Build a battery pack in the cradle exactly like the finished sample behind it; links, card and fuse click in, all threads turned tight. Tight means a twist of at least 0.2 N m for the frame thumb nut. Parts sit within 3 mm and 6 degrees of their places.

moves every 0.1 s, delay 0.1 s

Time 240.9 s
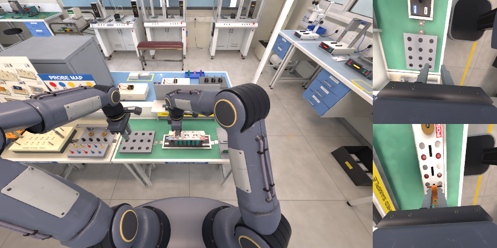C551 R485650358500600500500500400012e526552303 L428632341500600500500500400030e415540271 E500550

R501505500
R501508500500499500500
R501509500
R501508500
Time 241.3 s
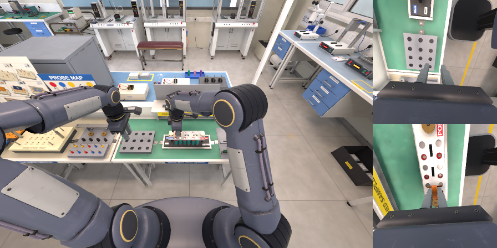C551 R485652358500600500501500400012e526553304 L428632341500600500500500400030e415540271 E500550

R501505499
R501502499
hold
hold
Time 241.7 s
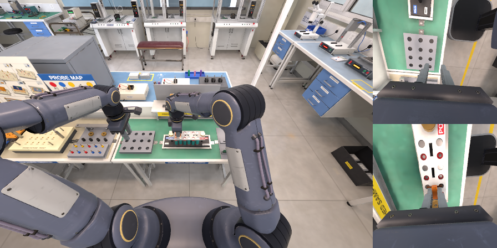C551 R485654358500600500501500400012e525554305 L428632341500600500500500400030e415540271 E500550

hold
R501500499
R501502499
R501505499
R501508499
R501509499
R501510499500500499500
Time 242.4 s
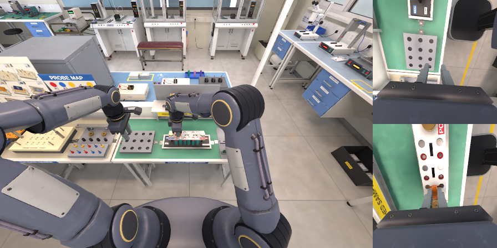C551 R485655359500600500501500400012e525554306 L428632341500600500500500400030e415540271 E500550

hold
R502510499500500500500
hold
hold
R502507499
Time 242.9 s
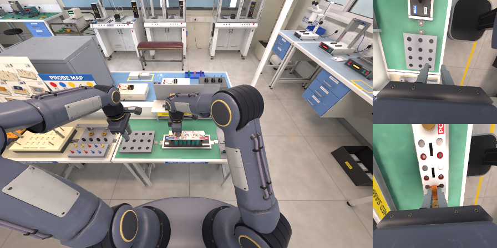C551 R485655359500600500501500400012e525554306 L428632341500600500500500400030e415540272 E500550

R502503499
R502500499
R501497499
hold
hold
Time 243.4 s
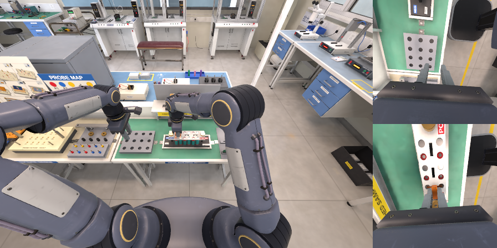C551 R485655358500600500501500400012e525554305 L428632341500600500501500400030e415540271 E500550

R501499499
hold
hold
hold
R501499499500500500510
R501499499500500500509
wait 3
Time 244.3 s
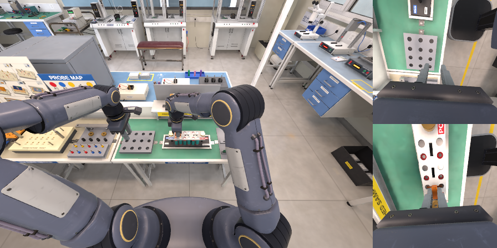C551 R485655358500600500501500400017e525554305 L428632341500600500500500400030e415540271 E500550

hold
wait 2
R501492499
R502485499500500500504
R507478499
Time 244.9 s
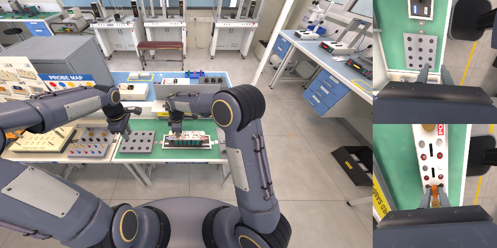C551 R485652358500600500501500400021e526553304 L428632341500600500500500400030e415540271 E500550

R515478499
R531485499
R546495499
R556501499
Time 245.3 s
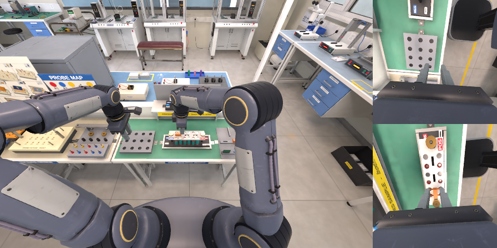C551 R497646358500600500501500400025e534548301 L428632341500600500500500400030e415540271 E500550

R557502499
R557502499
R557503499
R558506499
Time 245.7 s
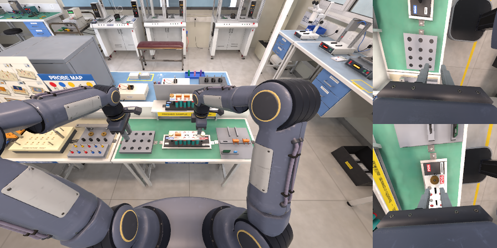C551 R519647358500600500501500400025e547545299 L428632341500600500500500400030e415540271 E500550

R557508500
R557511500e522501498
R555513499
R555515499
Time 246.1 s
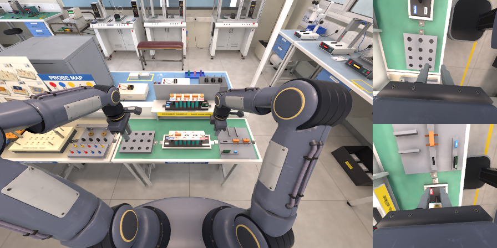C551 R540651359500600500501500400025e555545298 L428632341500600500500500400030e414540271 E500550

R553517499
R554519499
R550520499
R538522499
